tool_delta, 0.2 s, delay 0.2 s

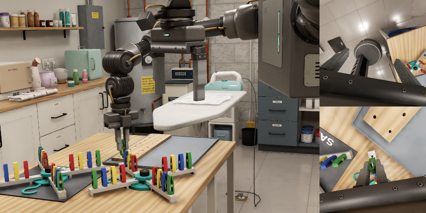R -139 384 1412, 0 100 0, 87 0 50, 15. L 32 114 810, 0 100 0, -58 0 81, 110. Base. Camera 469, -1 17 98, 100 3 0

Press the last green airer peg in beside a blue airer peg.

R498498503501499501485 L499501499
